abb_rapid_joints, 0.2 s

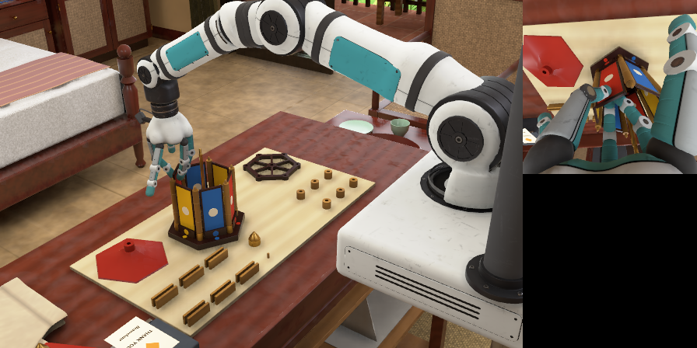R joints 3 68 52 -2 64 146, 742 -39 165, -6 -3 -100, -84 -54 6, 4, tips 0 -10 147, 105 -34 135, 7 8 147, -6 7 150, -109 -35 133. Torso joints 759. Base. Camera -240 844 875, 56 -68 -49, -78 -62 -4
MoveAbsJ [2.6,68.3,51.6,-2.0,64.1,145.5], vmax, fine, tool0;
g_MoveTo 3.9;
Set_thumb [0.0,-9.9,147.1];
Set_index [105.4,-34.4,134.9];
Set_middle [6.7,8.1,147.4];
Set_ring [-6.1,7.0,150.0];
Set_little [-108.8,-35.2,133.1];
Set_torso [758.6];
Set_base [0.0,0.0,0.0];

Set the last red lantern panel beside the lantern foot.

MoveAbsJ [2.6,68.4,51.6,-2.0,63.8,145.5], vmax, fine, tool0;
g_MoveTo 0.0;
Set_thumb [0.0,-5.8,145.1];
Set_index [105.4,-34.5,134.8];
Set_middle [3.7,5.2,145.7];
Set_ring [-1.4,2.0,146.8];
Set_little [-109.2,-35.5,132.7];
